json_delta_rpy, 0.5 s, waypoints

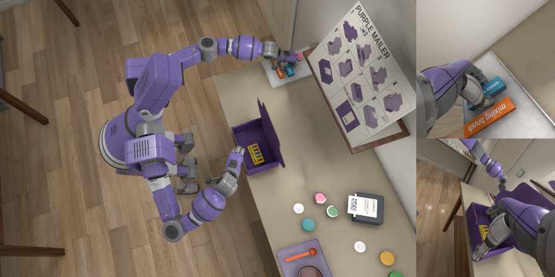R 407 -220 147, 8 20 -98, 37 90 22, 96, tips 15 -12 123, 21 106 124, 4 106 125, -13 107 122. L 753 279 24, 0 1 -100, -99 -15 0, 27, tips 16 -25 124, 21 -67 125, 4 -67 125, -12 -66 122. Base. Camera 466 -645 1599, -10 36 -93, 98 -11 -15

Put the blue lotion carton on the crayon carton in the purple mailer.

{"right": {"position": {"x": 0.2, "y": 0.8, "z": -1.0}, "rotation": {"roll": -0.3, "pitch": -0.6, "yaw": 0.4}, "thumb": {"thumb_x": -0.1, "thumb_y": -0.1, "thumb_z": 0.3}, "index": {"index_x": 0.5, "index_y": -1.2, "index_z": 0.2}, "middle": {"middle_x": -0.1, "middle_y": 0.2, "middle_z": 0.0}, "ring": {"ring_x": 0.1, "ring_y": 0.2, "ring_z": -0.1}}, "left": {"position": {"x": -9.9, "y": 1.2, "z": 60.0}, "grip": 0.13, "thumb": {"thumb_x": -0.3, "thumb_y": -11.2, "thumb_z": -2.6}, "index": {"index_x": -0.2, "index_y": 6.3, "index_z": -1.6}, "middle": {"middle_x": 0.1, "middle_y": 2.9, "middle_z": -0.9}, "ring": {"ring_x": -0.5, "ring_y": 1.4, "ring_z": -1.0}}, "base": {"forward": -0.6, "left": -0.5, "turn_left": 0.0}}
